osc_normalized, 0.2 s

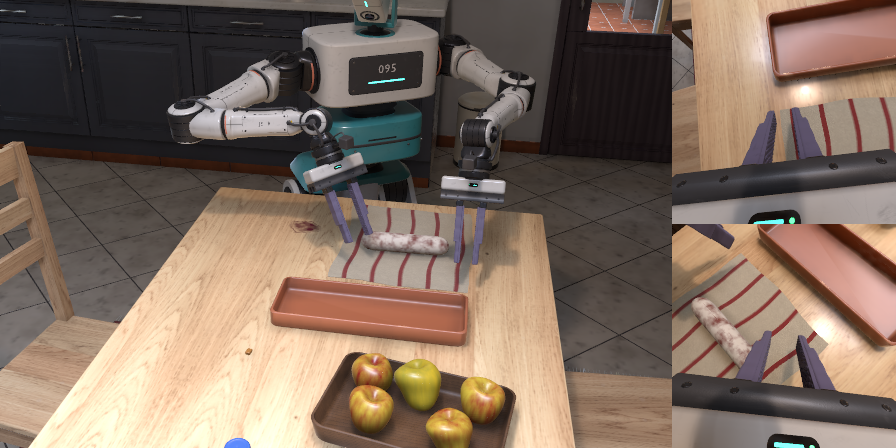R 489 -219 76, 48 19 -86, 15 -98 -14, 40. L 658 -45 72, 38 -24 -90, -53 -85 0, 26. Base. Camera 1801 -792 867, -82 33 -47, 37 93 1

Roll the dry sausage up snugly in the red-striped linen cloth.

[0.033, -0.071, -0.019, -0.023, 0.091, -0.209, 0.43, -0.003, -0.056, -0.072, 0.000, 0.000, 0.000, 0.60, 0.000, 0.000, 0.000]
